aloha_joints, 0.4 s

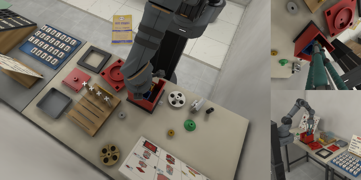R joints -41 45 40 100 -23 62 -15, 497 58 125, -23 -7 -97, -1 -100 8, 7. Torso joints 854. Base. Camera 755 191 754, -35 -21 -91, -50 86 -1
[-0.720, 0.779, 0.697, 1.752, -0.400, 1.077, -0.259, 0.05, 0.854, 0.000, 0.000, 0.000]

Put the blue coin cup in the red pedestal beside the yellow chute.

[-0.690, 0.796, 0.710, 1.765, -0.319, 1.042, -0.343, 0.00, 0.854, 0.000, 0.000, 0.000]
